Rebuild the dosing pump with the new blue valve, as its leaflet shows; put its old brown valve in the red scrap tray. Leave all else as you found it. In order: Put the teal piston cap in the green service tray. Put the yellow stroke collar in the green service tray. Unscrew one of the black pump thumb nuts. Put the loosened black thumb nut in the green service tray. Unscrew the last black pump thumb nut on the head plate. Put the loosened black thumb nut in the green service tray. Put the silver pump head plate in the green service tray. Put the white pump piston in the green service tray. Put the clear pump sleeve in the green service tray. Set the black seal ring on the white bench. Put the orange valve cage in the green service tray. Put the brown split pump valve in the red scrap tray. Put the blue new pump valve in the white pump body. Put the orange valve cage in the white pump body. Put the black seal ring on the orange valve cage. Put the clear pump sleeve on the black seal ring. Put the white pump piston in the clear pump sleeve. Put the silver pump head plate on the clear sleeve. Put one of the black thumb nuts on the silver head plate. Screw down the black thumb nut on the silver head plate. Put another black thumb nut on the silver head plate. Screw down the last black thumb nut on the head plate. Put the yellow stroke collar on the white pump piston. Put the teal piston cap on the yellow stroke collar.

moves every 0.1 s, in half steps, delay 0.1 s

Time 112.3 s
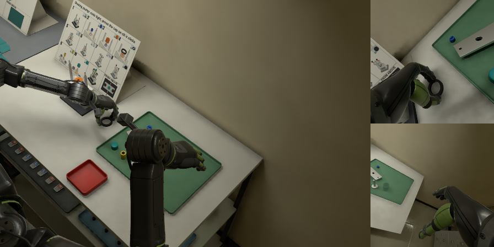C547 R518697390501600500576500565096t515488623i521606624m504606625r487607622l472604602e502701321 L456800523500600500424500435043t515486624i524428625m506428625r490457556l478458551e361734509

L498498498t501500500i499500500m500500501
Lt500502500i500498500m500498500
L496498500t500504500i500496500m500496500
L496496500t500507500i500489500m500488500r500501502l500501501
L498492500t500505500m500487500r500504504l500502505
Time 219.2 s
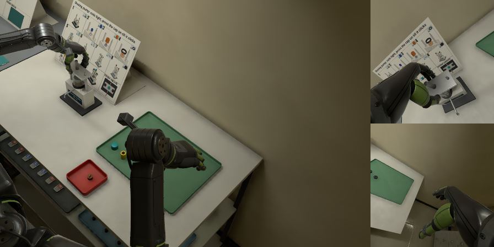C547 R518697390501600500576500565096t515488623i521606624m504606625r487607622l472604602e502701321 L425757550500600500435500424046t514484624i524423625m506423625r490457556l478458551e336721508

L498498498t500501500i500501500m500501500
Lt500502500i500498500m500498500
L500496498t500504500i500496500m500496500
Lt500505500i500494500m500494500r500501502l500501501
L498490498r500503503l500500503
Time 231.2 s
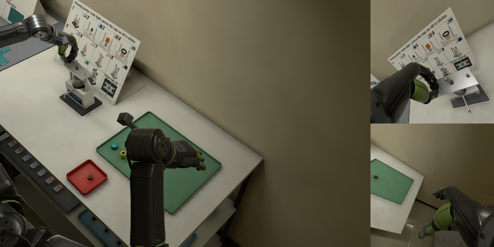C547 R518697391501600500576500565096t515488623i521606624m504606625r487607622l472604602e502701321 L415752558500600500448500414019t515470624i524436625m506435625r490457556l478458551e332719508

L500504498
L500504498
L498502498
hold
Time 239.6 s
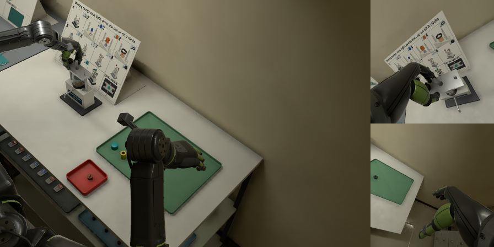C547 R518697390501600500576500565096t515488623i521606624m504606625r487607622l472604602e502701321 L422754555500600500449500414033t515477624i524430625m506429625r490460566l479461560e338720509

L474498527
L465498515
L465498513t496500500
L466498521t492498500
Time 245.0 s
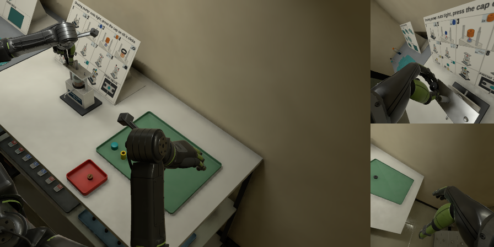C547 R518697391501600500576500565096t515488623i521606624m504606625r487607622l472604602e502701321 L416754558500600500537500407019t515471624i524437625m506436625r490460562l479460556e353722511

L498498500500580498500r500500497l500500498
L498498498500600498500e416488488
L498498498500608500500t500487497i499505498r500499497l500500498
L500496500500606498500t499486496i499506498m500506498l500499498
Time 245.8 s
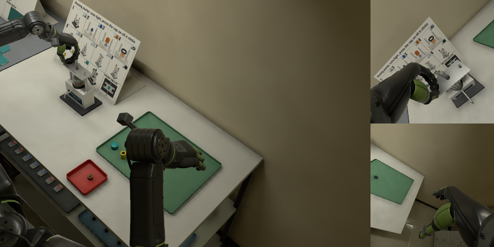C547 R518697391501600500576500565096t515488623i521606624m504606625r487607622l472604602e502701321 L416754558499600500414499449019t517472624i523437625m506438625r490458557l478459552e331720507

L502496500500594498500
L502496500500596498500t495485496r500499499
L502494496500572498500
L501494494500534498500t492486495i499509497m500502499
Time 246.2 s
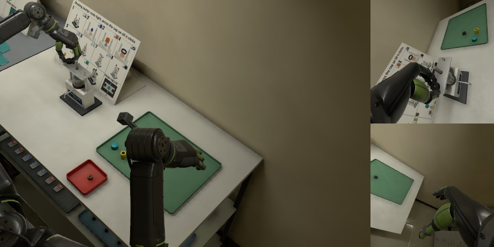C547 R518697391501600499576500565096t515488623i521606624m504606625r487607622l472604602e502701321 L416754559500600500401500512018t520471625i524436626m506440625r490457556l478459551e343722510

hold
Lt490486495
Lt493487496i499508498
L502494496500496500500t496494498i500504499m501501499
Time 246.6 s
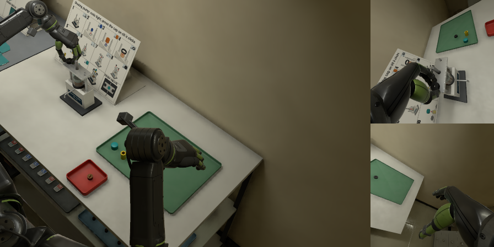C547 R518697391501600500576500565096t515488623i521606624m504606625r487607622l472604602e502701321 L416754558500600499401500513018t519471624i524437625m505439625r490457556l478459551e343722510

L502494496500488500500t501500500i500499500m501500500e488492499
L502496496500464502500t501502500i500497500m500498500
L502496496500434502500t500503500i499495500m499496500
L500496496500414500500
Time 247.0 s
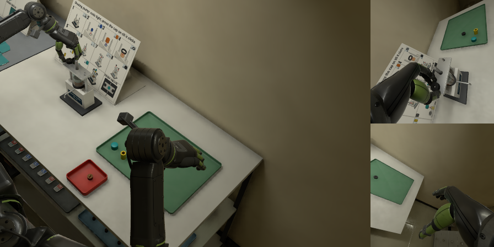C547 R518697391501600500576500565096t515488623i521606624m504606625r487607622l472604602e502701321 L416754558499600499401499485024t519475625i524434626m505438625r490457556l478459551e337720509

L500496496502408500500i500498500
L500498498500410500500t501500500m500499500
L500498500500440498500t499499500m501497500r500502503l501502502
L500498500500476498500t497499500r500502506l500502505
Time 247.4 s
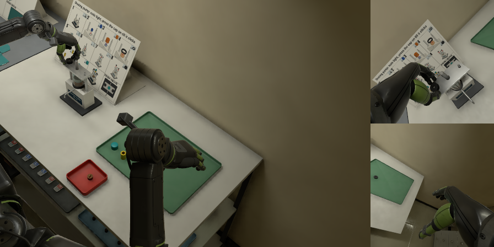C547 R518697390501600500576500565096t515488623i521606624m504606625r487607622l472604602e502701321 L416754558500600500427500432027t519475624i524432626m505435625r490458556l478459551e331719507

Lm501497501r500501505l501502505
Lt497500500r500500503l500500502
Lt498499500r500500502l500500502
Lr500500502l500500502
hold
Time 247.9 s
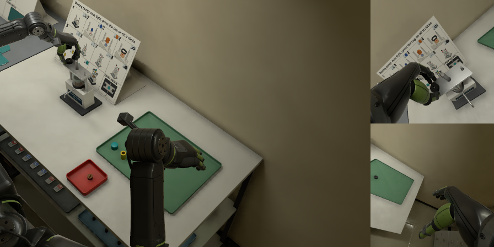C547 R518697391501600500576500565096t515488623i521606624m504606625r487607622l472604602e502701321 L416754558500600500428500431028t516475625i524432626m506432625r490459563l478461557e331719507

Lr500500502
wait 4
L496498496
L493498495t500499500
hold
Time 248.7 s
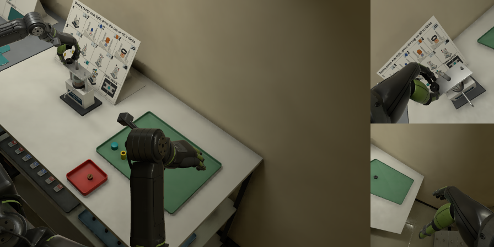C547 R518697391501600500576500565096t515488623i521606624m504606625r487607622l472604602e502701321 L415754558500600499428500431028t515474625i524432626m506432625r490459564l478461558e330719507

Lt500501500r500500501l500500501
Lt500501500
hold
Lt500495500i500506500m500505500r500501501l501500501
hold
Lt500495500i500506500m500505500
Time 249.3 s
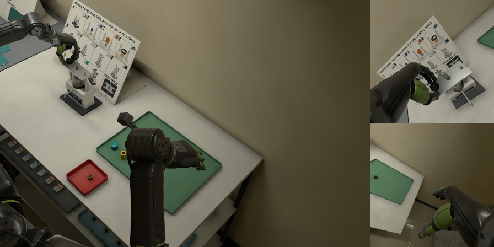C547 R518697391501600500576500565096t515488623i521606624m504606625r487607622l472604602e502701321 L415754558500600499428500431023t515473625i524435626m506434626r490460566l479461559e330719507

Lt500499500i500502500m500501500
Lt500494498i499504498m500503498r500500499
Lt501489497i499506498m500506497r500500497l500500498
L498498496500502500500t501485496i499508498m500508497
L498496498502514500500t501486496i499507498r500500497l501500497
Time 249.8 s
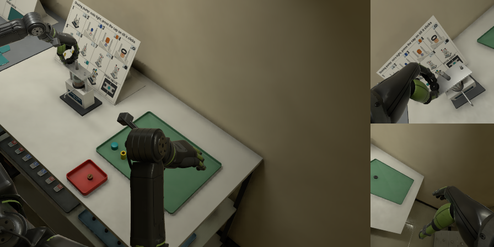C547 R518697391501600500576500565096t515488623i521606624m504606625r487607622l472604602e502701321 L415754558500600499428500431019t516470624i524437626m506435625r491460564l479461558e330719507

L498496498500532500500i498508498r500500497
L498496498500558500500l501500497
L500498496500578500500t499487496r500500497
L500496496500590500500t497488496l500500498
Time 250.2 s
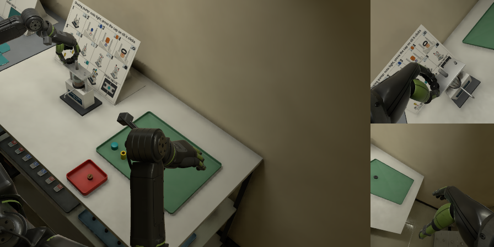C547 R518697391501600500576500565096t515488623i521606624m504606625r487607622l472604602e502701321 L415754558500600499404500472017t520469624i523437626m506437625r491460560l480461555e332720508

L500496498502594500500t494489497r499500497l500500498
L500496496502572498500t492488496i499509497l500500498
L498496496500534498500t489488496m501504498r500499498l500499498
L498496498500510500500t488488496
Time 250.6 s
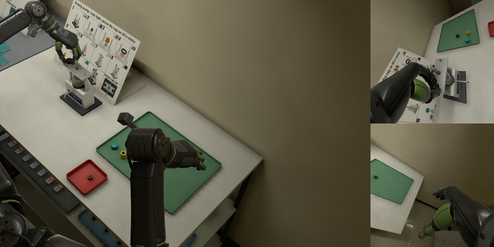C547 R518697391501600500576500565096t515488623i521606624m504606625r487607622l472604602e502701321 L415754558501600499401501513016t523469624i523438625m505438625r490460558l479460552e342721510

Lt487488496i500507498l500499499
Lt491489497
Lt494495499i500503499m500502499
Lt500501500i499500500m500501500
Lt500503500i499497500m500498500
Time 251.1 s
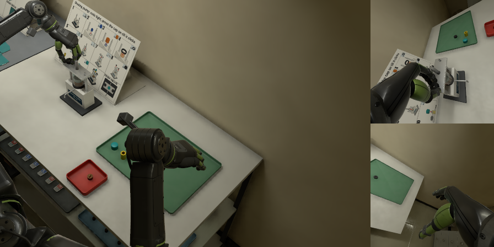C547 R518697391501600500576500565096t515488623i521606624m504606625r487607622l472604602e502701321 L415754558500600499401500513017t524469624i524437626m505437625r491460557l479459552e343721510

Lt499505500i499496500m500495500
Li499496500m500495500
Lt499503500
Lt496501500i500497500r500500503l500501503
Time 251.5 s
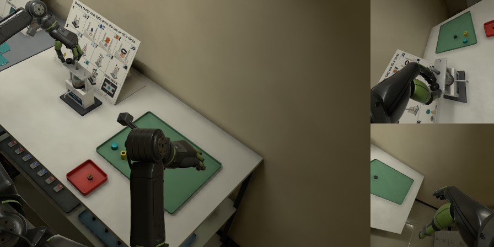C547 R518697391501600500576500565096t515488623i521606624m504606625r487607622l472604602e502701321 L415754558500600499401500514026t523474624i523433626m505432625r491460557l479459552e343721510

Lt494501500m501499500
Lt494501500m501499500
Lt496502500m501499500r499500505l500501504
L498496498t497501500
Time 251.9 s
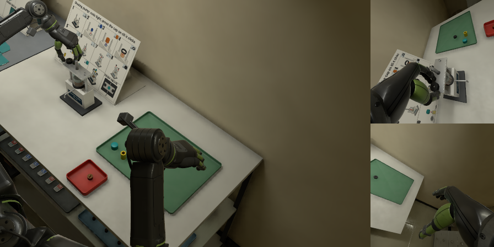C547 R518697391501600500576500565096t515488623i521606624m504606625r487607622l472604602e502701321 L415754558500600499401500514029t517475624i523431626m506431625r490460562l478461556e343721510

L498494498r500500504l500500504
L498482498r500500502l501500502e502488502
L500464498r500500502e504480502
L502442496500498500500
